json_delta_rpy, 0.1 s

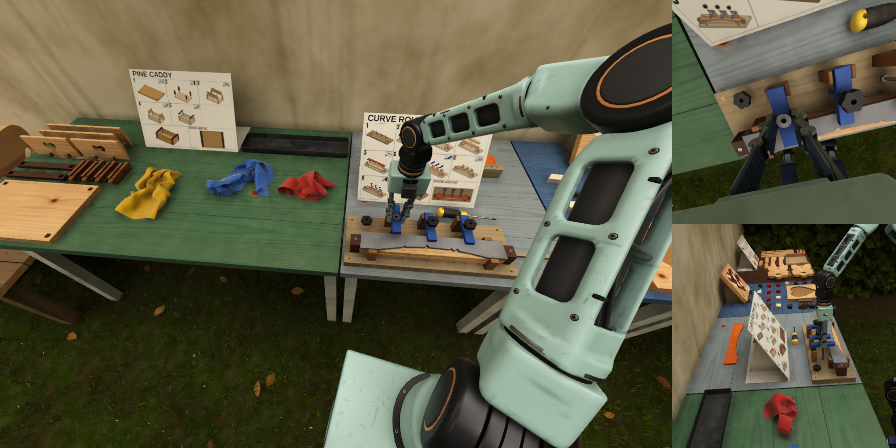R 517 116 921, 0 0 -100, 18 -98 0, 25. Base. Camera -8 155 1529, 58 16 -80, 27 -96 0

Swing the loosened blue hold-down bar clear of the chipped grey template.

{"arm": {"position": {"x": 2.0, "y": 0.5, "z": 4.9}, "rotation": {"roll": 0.0, "pitch": 0.0, "yaw": -3.7}, "grip": 0.10}}
